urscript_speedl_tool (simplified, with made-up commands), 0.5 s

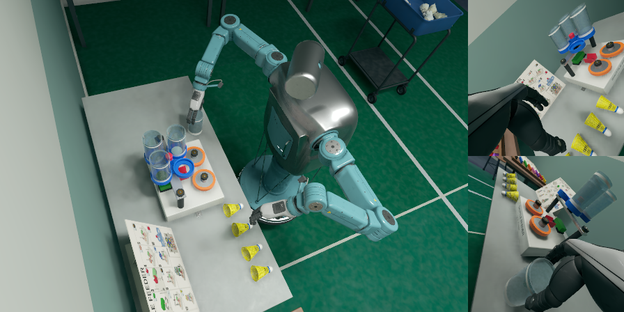R -20 1206 944, -1 100 0, -36 0 -93, 76, tips 16 2 124, 21 92 125, 4 93 125. L 251 1029 382, 0 100 0, 99 0 15, 71, tips 15 -4 125, 21 -90 126, 4 -90 125. Base. Camera 1330, 11 85 52, 99 -13 0

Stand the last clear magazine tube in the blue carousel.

right: speedl(in_tool([0.000, 0.000, 0.001, 0.00, 0.00, 0.00]), a=5)
right: rq_move(115)
right: set_thumb([-0.001, 0.012, 0.000])
right: set_index([-0.001, -0.010, 0.000])
right: set_middle([0.000, -0.010, 0.000])
left: speedl(in_tool([0.000, 0.000, 0.000, 0.00, 0.00, 0.00]), a=5)
left: rq_move(66)
left: set_thumb([0.000, 0.000, 0.000])
left: set_index([0.000, 0.000, 0.000])
left: set_middle([0.000, 0.000, 0.000])
set_base([0.000, 0.000, 0.000])
